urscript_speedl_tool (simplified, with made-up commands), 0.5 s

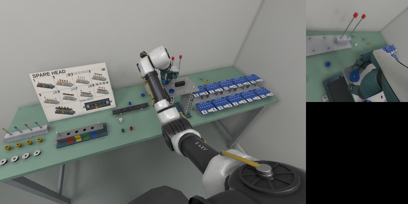R 75 472 619, 0 100 0, 57 0 82, 33, tips 15 22 125, 25 71 126, 6 70 125, -10 42 57, -22 42 52. Base. Head -28 45. Camera 713, 0 71 70, 100 0 0

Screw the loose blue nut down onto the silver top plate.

speedl(in_tool([0.000, -0.002, 0.000, 0.01, 0.01, -1.86]), a=5)
rq_move(167)
set_thumb([0.001, 0.004, 0.000])
set_index([0.000, -0.004, 0.000])
set_middle([0.000, 0.000, 0.000])
set_ring([0.000, -0.004, 0.010])
set_little([0.002, -0.003, 0.007])
set_base([0.000, 0.000, 0.000])
set_head([0.00, 0.00])
